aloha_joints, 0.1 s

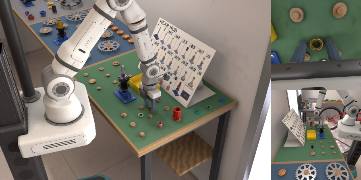R joints -8 36 130 0 14 -10, 447 52 13, 0 0 -100, 29 -96 0, 43. Torso joints 536. Camera 106 -1068 1023, 19 77 -61, 97 -26 -3
[-0.133, 0.631, 2.272, 0.002, 0.240, -0.169, 0.39, 0.536]

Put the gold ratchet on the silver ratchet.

[-0.133, 0.630, 2.270, 0.002, 0.242, -0.168, 0.18, 0.536]
